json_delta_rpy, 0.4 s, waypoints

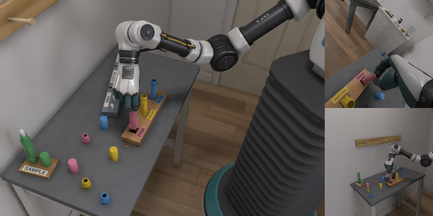R 586 -223 149, 0 0 -100, 45 89 0, 11, tips 15 32 124, 24 58 125, 6 58 125, -10 43 56, -22 42 52. Base. Camera 817 430 833, -32 -63 -71, -91 41 5

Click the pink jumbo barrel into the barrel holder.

{"arm": {"position": {"x": -1.6, "y": -0.1, "z": -2.9}, "rotation": {"roll": 1.1, "pitch": -2.3, "yaw": -1.0}, "grip": 0.00, "thumb": {"thumb_x": 0.4, "thumb_y": 7.5, "thumb_z": -2.0}, "index": {"index_x": -1.5, "index_y": -3.4, "index_z": -1.6}, "middle": {"middle_x": -0.2, "middle_y": -4.1, "middle_z": -1.7}, "ring": {"ring_x": -0.2, "ring_y": 0.2, "ring_z": 0.2}, "little": {"little_x": 0.4, "little_y": 0.0, "little_z": 0.0}}}
